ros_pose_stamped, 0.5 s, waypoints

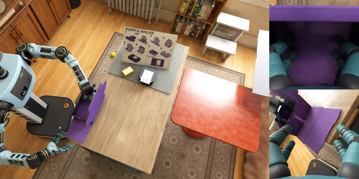R 428 -308 844, 58 70 -42, 34 -68 -65, 86, tips 18 -51 131, 19 51 131, -19 52 131, -19 -51 131. L 532 10 802, 1 0 -100, 98 -21 1, 75, tips 19 45 132, 19 -46 131, -19 -46 131, -19 50 131. Base. Camera 843 -471 2094, 0 43 -90, 99 10 5
right_pose: {position: {x: 0.4278, y: -0.3082, z: 0.8441}, orientation: {x: -0.842, y: -0.031, z: -0.359, w: 0.401}}
right_gripper: {position: 0.0858}
right_thumb: {thumb_x: 0.0184, thumb_y: -0.0509, thumb_z: 0.1315}
right_index: {index_x: 0.0186, index_y: 0.0511, index_z: 0.1312}
right_middle: {middle_x: -0.0186, middle_y: 0.0516, middle_z: 0.1311}
right_ring: {ring_x: -0.0186, ring_y: -0.0509, ring_z: 0.1312}
left_pose: {position: {x: 0.5322, y: 0.0104, z: 0.8018}, orientation: {x: 0.779, y: 0.627, z: 0.003, w: 0.001}}
left_gripper: {position: 0.0751}
left_thumb: {thumb_x: 0.0186, thumb_y: 0.0454, thumb_z: 0.1317}
left_index: {index_x: 0.0186, index_y: -0.0459, index_z: 0.1311}
left_middle: {middle_x: -0.0186, middle_y: -0.0457, middle_z: 0.1309}
left_ring: {ring_x: -0.0186, ring_y: 0.0498, ring_z: 0.1314}
base: {forward: 0.0000, left: 0.0000, turn_left: 0.000}

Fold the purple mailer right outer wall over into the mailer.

right_pose: {position: {x: 0.3900, y: -0.3390, z: 0.7412}, orientation: {x: -0.734, y: 0.299, z: -0.364, w: 0.489}}
right_thumb: {thumb_x: 0.0184, thumb_y: -0.0503, thumb_z: 0.1314}
right_index: {index_x: 0.0186, index_y: 0.0515, index_z: 0.1311}
right_middle: {middle_x: -0.0186, middle_y: 0.0521, middle_z: 0.1311}
right_ring: {ring_x: -0.0186, ring_y: -0.0506, ring_z: 0.1312}
left_pose: {position: {x: 0.5324, y: 0.0107, z: 0.7921}, orientation: {x: 0.780, y: 0.626, z: 0.002, w: 0.002}}
left_gripper: {position: 0.0837}
left_thumb: {thumb_x: 0.0187, thumb_y: 0.0497, thumb_z: 0.1317}
left_index: {index_x: 0.0186, index_y: -0.0497, index_z: 0.1311}
left_middle: {middle_x: -0.0186, middle_y: -0.0497, middle_z: 0.1310}
left_ring: {ring_x: -0.0186, ring_y: 0.0496, ring_z: 0.1306}
base: {forward: -0.0001, left: 0.0001, turn_left: 0.000}
